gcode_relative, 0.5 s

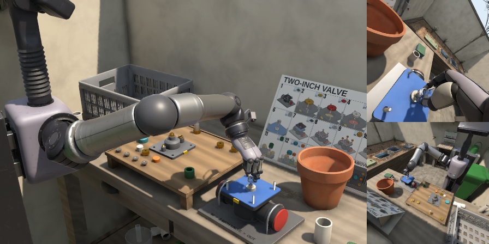R 482 -372 138, 0 1 -100, -4 -100 -1, 8, tips 13 25 105, 13 54 106, 5 38 53, -8 36 47. Base. Camera -179 -1133 768, 47 78 -42, 85 -53 -4

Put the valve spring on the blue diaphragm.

G91 G1 X0.6 Y1.0 Z-0.8 A0.0 B0.0 C0.0 S0.0
